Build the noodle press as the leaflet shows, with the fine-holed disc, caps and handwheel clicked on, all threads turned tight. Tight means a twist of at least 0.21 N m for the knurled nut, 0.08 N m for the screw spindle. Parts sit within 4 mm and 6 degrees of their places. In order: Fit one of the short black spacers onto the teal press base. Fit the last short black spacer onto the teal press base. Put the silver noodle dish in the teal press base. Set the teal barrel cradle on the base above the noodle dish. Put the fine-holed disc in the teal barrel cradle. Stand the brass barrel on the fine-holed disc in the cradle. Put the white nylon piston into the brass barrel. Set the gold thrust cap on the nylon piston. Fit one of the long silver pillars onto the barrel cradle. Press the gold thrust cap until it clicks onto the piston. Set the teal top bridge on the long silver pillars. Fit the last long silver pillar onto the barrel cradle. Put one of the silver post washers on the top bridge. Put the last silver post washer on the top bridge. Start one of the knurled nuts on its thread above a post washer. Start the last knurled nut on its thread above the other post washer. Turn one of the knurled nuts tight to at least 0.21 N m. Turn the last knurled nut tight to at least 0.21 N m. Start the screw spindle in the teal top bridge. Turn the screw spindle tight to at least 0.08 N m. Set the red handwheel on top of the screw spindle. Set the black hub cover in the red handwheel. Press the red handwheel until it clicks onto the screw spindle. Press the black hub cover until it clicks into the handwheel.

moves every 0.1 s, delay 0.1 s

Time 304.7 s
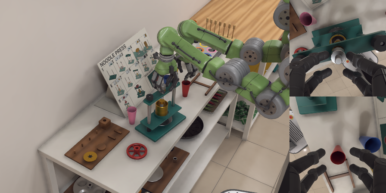C539 R550771631500600500432500574045t518469646i518531647m482531647r482469647e619717596 L524752577500600500581500559031t518523647i518476647m482480646r482519646e580698525

L506499507500441500500
L504499507500441500500
L502499507500441500500m500499500r500501500
L500499507500442501500
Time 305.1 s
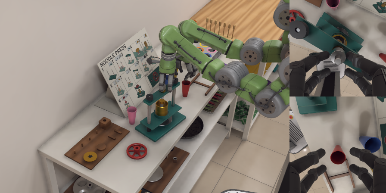C539 R550771631500600500432500574045t518469646i518531647m482531647r482469647e619717596 L525752580500600500509500600030t518523647i518477647m482478646r482522646e581702527

L498499508500442501500
L497500507500441500500
L496499505501441500500
L494499504501441500500
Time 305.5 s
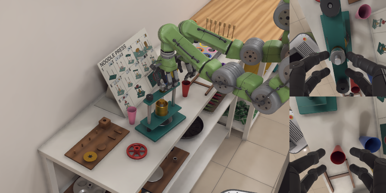C539 R550771631500600500432500574045t518469646i518531647m482531647r482469647e619717596 L524752583500600500431500572030t518523647i518477647m482477646r482523646e579705530

L493499502500442500500
L492499500500441500500
L492499498500441500500
L492499497500441500500
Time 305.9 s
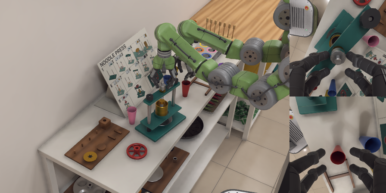C539 R550771631500600500432500574045t518469646i518531647m482531647r482469647e619717596 L521752585500600500400500496030t518523647i518477647m482477646r482523646e576707532

L493499496500442500500
L494499493500442501500
L495499491500441501500
L497499491500441500500
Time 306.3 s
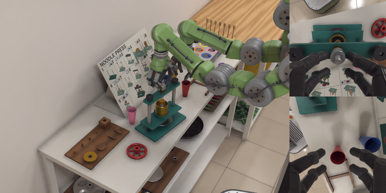C539 R550771631500600500432500574045t518469646i518531647m482531647r482469647e619717596 L518752583500600500437500423030t518523647i518477647m482477646r482523646e573709533

L499499490501441500500
L500499490500442500500
L502499490500442500500
L504499490500442500500
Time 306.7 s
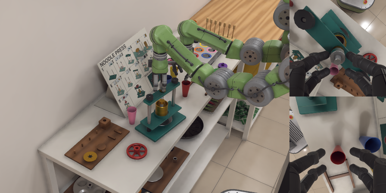C539 R550771631500600500432500574045t518469646i518531647m482531647r482469647e619717596 L517752580500600500516500401030t518523647i518477647m482477646r482523646e572712531

L506500490500441500500
L507500492500441500500
L508499494500441500500
L509499495500442500500
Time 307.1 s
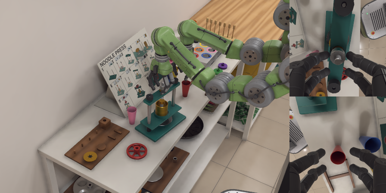C539 R550771631500600500432500574045t518469646i518531647m482531647r482469647e619717596 L519752577500600500585500447030t518523647i518477647m482477646r482523646e573716529

L508499496500454500500
L505499498500477500500
L502498499500494500500
hold
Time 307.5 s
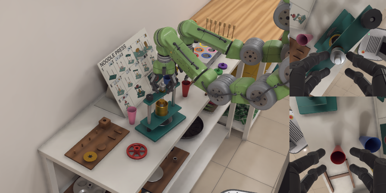C539 R550771631500600500432500574045t518469646i518531647m482531647r482469647e619717596 L521752576500600500600500496030t518523647i518477647m482477646r482523646e575717528

L501499498
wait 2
Lt500494500i500506500m500505500r500495500
Li500510500m500510500r500490500
Lt500494500i500505500m500505500r500496500
